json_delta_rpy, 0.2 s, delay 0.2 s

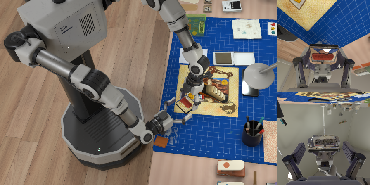R 622 150 154, 9 100 0, -100 9 0, 96. L 625 181 160, -2 -26 -97, 100 -9 0, 71. Camera 1236 -441 1448, -51 31 -80, 65 75 -12

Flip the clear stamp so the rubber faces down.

{"right": {"position": {"x": 0.0, "y": -0.1, "z": 0.0}, "grip": 0.62}, "left": {"position": {"x": 0.0, "y": -0.1, "z": 0.0}, "grip": 0.62}}
